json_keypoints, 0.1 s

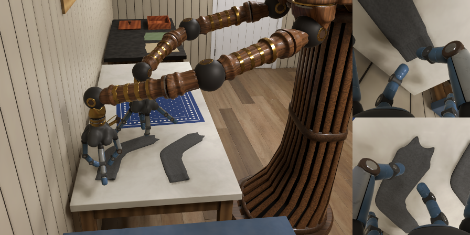R 732 157 864, 0 0 -100, -30 95 0, 40, tips 0 -30 179, 146 0 157, 0 30 179, -138 0 164. L 879 420 865, 0 0 -100, -97 -23 0, 28, tips 0 26 177, 135 0 167, 0 -21 175, -137 0 166. Base. Camera 588 1584 1689, 0 -88 -47, -100 0 0
{"right": {"points": [732.5, 157.1, 984.4, 741.2, 128.5, 864.4, 723.0, 185.5, 864.4], "thumb": [0.0, -29.9, 178.9], "index": [146.3, 0.0, 157.3], "middle": [0.0, 29.6, 178.9], "ring": [-138.0, 0.0, 164.4]}, "left": {"points": [879.0, 419.6, 984.6, 856.0, 414.3, 864.5, 902.4, 425.3, 864.6], "thumb": [0.0, 26.3, 176.5], "index": [135.2, 0.0, 166.6], "middle": [0.0, -21.1, 175.0], "ring": [-136.7, 0.0, 165.5]}, "base": [0.0, 0.0, 0.000]}

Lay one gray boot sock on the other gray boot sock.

{"right": {"points": [731.5, 156.4, 978.3, 740.2, 127.8, 858.3, 722.0, 184.9, 858.3], "index": [146.3, 0.0, 157.5], "middle": [0.0, 29.4, 179.4], "ring": [-142.8, 0.0, 160.0]}, "left": {"points": [877.8, 419.2, 978.8, 849.1, 412.5, 858.7, 906.8, 426.2, 858.9], "thumb": [0.0, 29.7, 179.3], "index": [147.8, 0.0, 155.4], "middle": [0.0, -29.5, 178.8], "ring": [-142.8, 0.0, 160.4]}, "base": [0.0, -0.1, 0.000]}
